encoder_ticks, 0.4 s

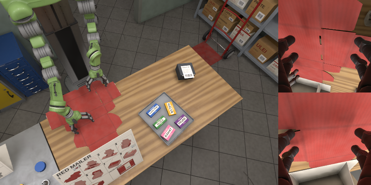R joints 10 30 34 50 56 -118 -56, 701 -240 885, 34 22 -91, -3 97 22, 108, tips 18 -62 147, 18 62 146, -18 62 147, -18 -62 146. L joints -24 -19 77 65 52 -126 -24, 502 -25 903, 29 -27 -92, 13 96 -24, 107, tips 18 62 147, 18 -62 147, -18 -62 147, -18 62 147. Torso joints 628. Base. Camera 1165 -187 2009, -35 31 -88, 59 80 4
2166,2387,2431,2621,2683,709,1409,108,18,-62,147,18,62,146,-18,62,147,-18,-62,146,1774,1831,2925,2791,2638,612,1779,107,18,62,147,18,-62,147,-18,-62,147,-18,62,147,628,0,0,2048

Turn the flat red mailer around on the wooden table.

2168,2386,2429,2621,2687,713,1406,107,19,-61,147,18,62,147,-18,62,147,-18,-62,146,1830,2089,2786,2619,2618,710,1664,108,18,61,147,18,-62,147,-18,-62,147,-18,62,147,628,0,0,2048
